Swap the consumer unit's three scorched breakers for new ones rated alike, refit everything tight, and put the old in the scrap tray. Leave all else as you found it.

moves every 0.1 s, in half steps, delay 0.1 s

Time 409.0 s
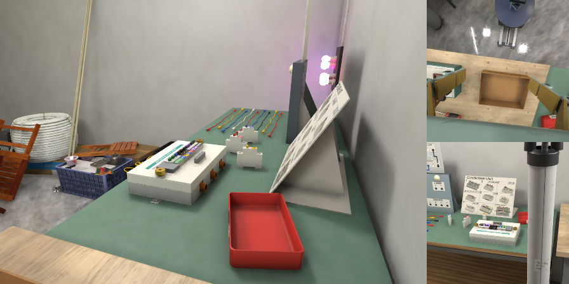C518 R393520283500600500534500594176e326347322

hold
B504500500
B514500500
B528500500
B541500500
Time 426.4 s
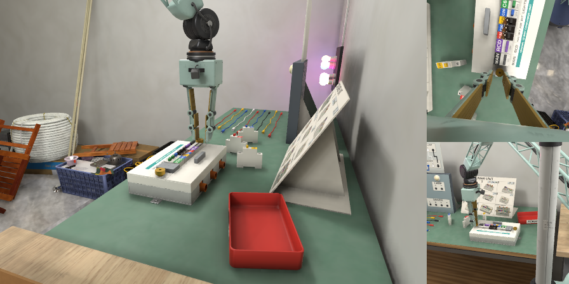C518 R491563468500600500406500533032e415402421

R480500496
R490500522
R509498534
R518500525
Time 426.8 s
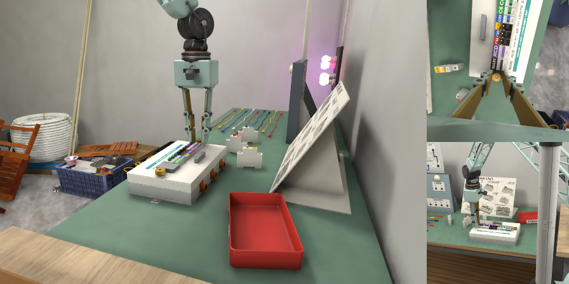C518 R489563466501600500406501533032e413399421

R519500502
R508500477
R493500466
R482500477
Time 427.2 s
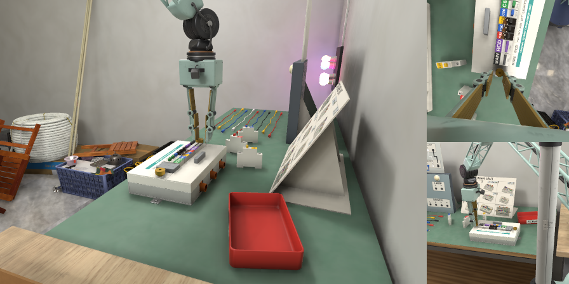C518 R491563468500600499406500533032e415402421

R482500497
R490500522
R507500534
R518500525
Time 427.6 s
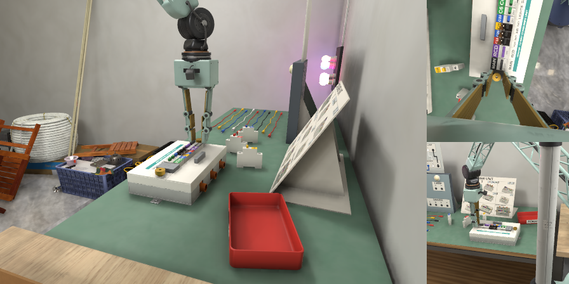C518 R489563466501600500406501533032e413399421

R518500503
R508502477
R494502465
R484500478
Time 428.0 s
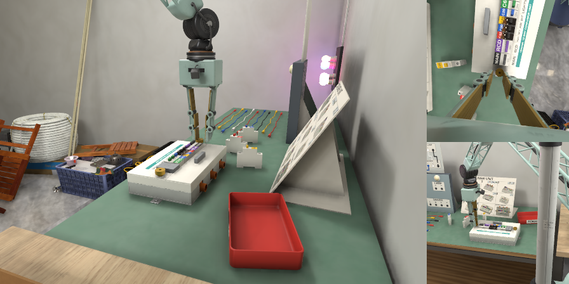C518 R491563468500600499406500533032e415402421

R481500498
R490500522
R507498534
R518500525
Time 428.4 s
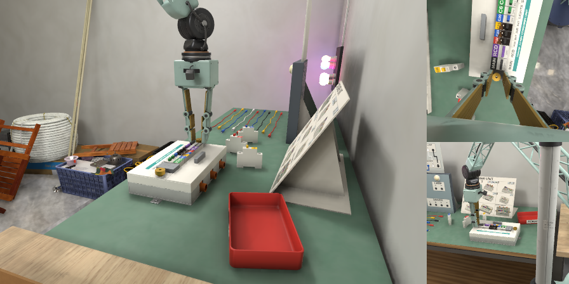C518 R489563466501600500406501533032e413399421

R519500502
R508500475
R493500466
R484500478
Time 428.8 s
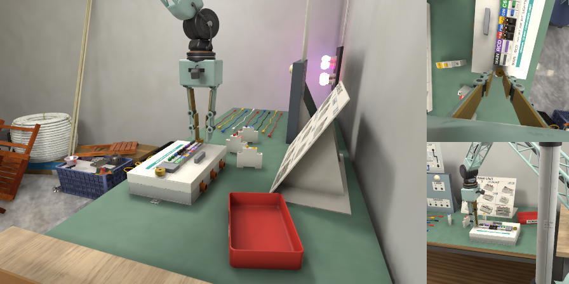C518 R491563468500600500406500533032e415402421

R481500498
R490500522
R507498534
R518500523
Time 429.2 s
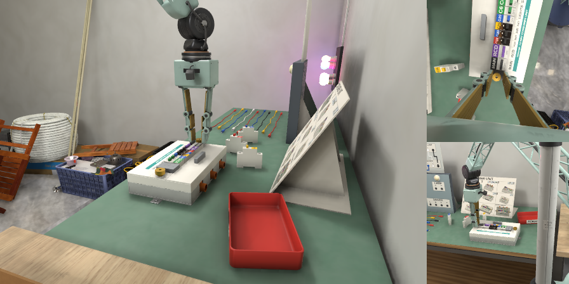C518 R489563466501600500406501533032e413399421

R519500502
R508500477
R493500466
R482500477
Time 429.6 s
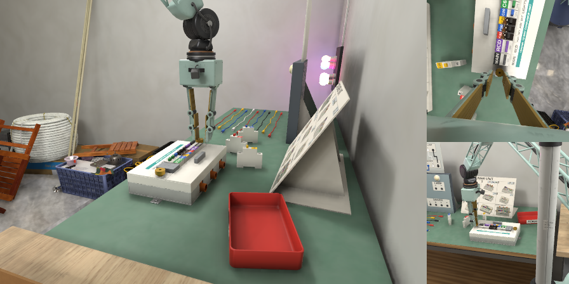C518 R491563468500600499406500533032e414402421

R481502498
R490500522
R507500534
R518500523
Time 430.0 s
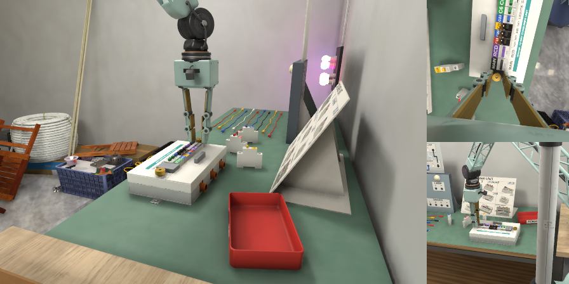C518 R489563466501600500406501533032e413399421

R521500502
R508500477
R491500466
R482500475
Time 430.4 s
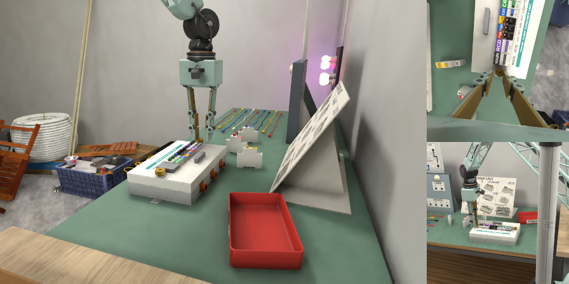C518 R491563468500600500406500533031e415402421

R481500498
R492500525
R508498536
R518500523
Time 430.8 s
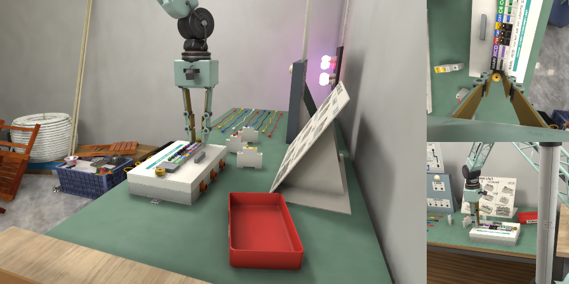C518 R489563466501600500406501533032e413399421

R519500502
R508502477
R493502466
R488500473
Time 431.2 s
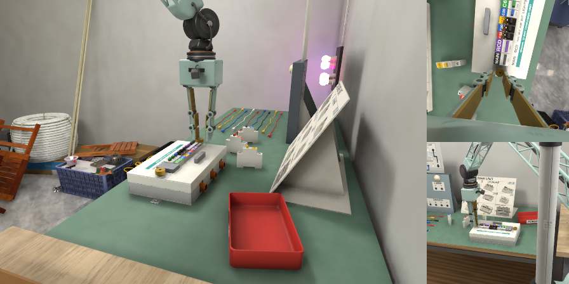C518 R491563468500600499406500533032e415402421

R490500489
R493500501
hold
hold
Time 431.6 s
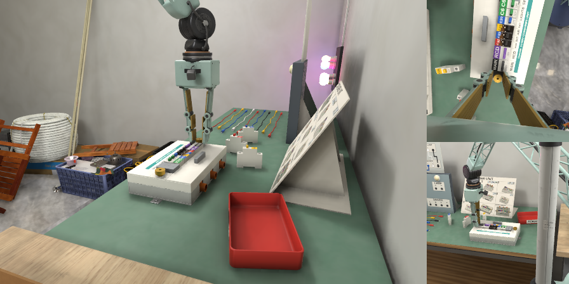C518 R489563465500600500406500533031e414399419

hold
R495500502
R491500507
R498498521
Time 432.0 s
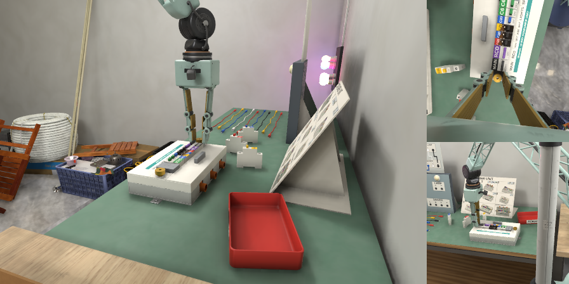C518 R489563465500600500406500533031e414399420

R510500533
R518500525
R519500502
R508500477
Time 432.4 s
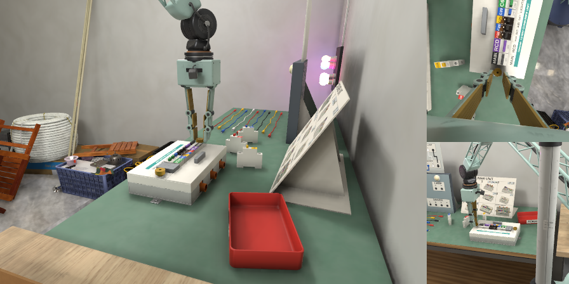C518 R491563470500600499406500533031e414402422

R491502466
R482500475
R480500496
R490500524
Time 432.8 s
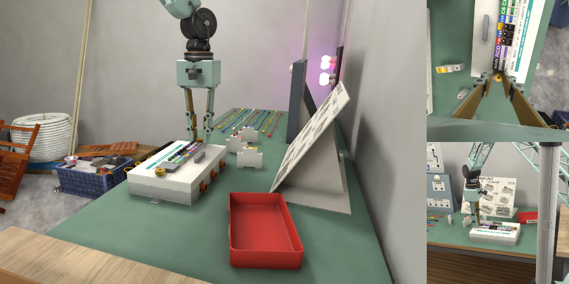C518 R490563465500600500406500533031e414400420

R508500536
R518500525
R519500502
R508502475
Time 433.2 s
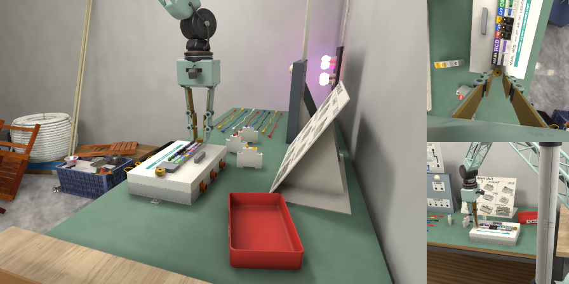C518 R490563470500600500406500533031e414402422

R493502466
R484500478
R481500498
R490500522
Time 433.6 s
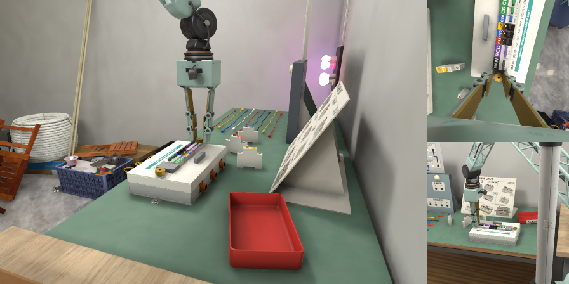C518 R490563465500600500406500533031e414400420

R507500534
R518500523
R518500503
R508502477
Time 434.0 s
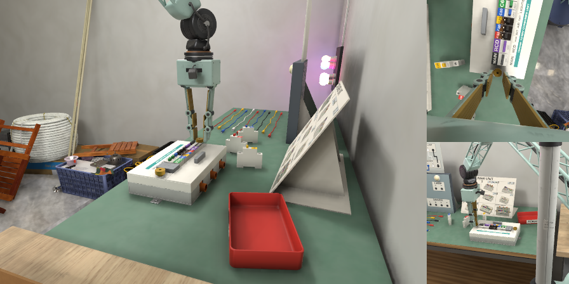C518 R491563469500600499406500533031e414402422

R493502466
R482500477
R481500498
R492500523
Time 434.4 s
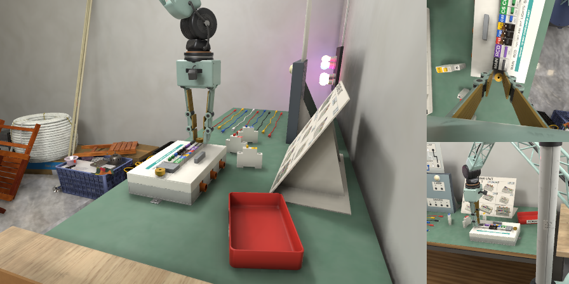C518 R490563465500600500406500533031e414400420

R507498534
R516500522
R519500502
R510500478
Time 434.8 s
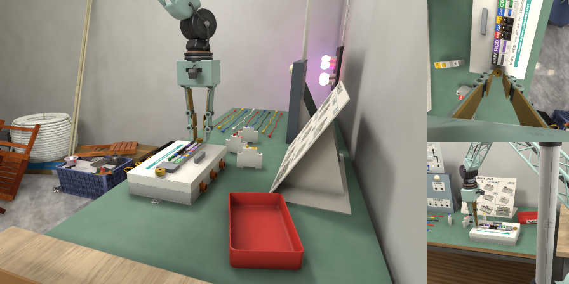C518 R490563469500600499406501533031e414402422

R493500466
R487498475
R491500492
R493500501
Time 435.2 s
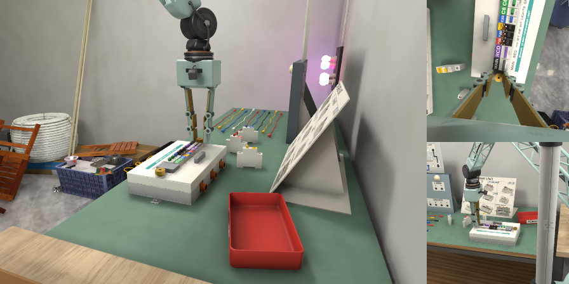C518 R490563464500600500406500533031e414400419

hold
hold
hold
R501500503500512500500
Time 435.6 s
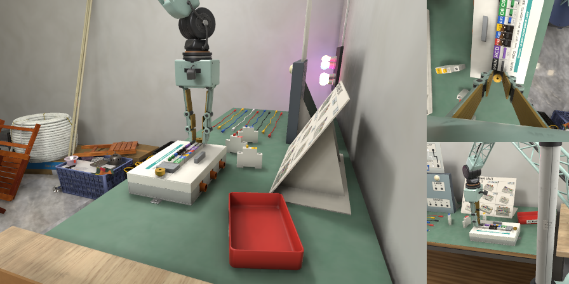C518 R489563465500600500406500533031e414399420

R502500505500526500500
R505500509500540500500
R507500509500550500500
R506500507500546500500
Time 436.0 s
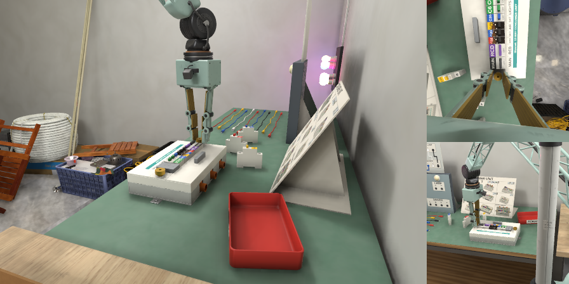C518 R490563466500600500416500554031e414400420

R505500504500532500469
R503500503500514500500
hold
hold
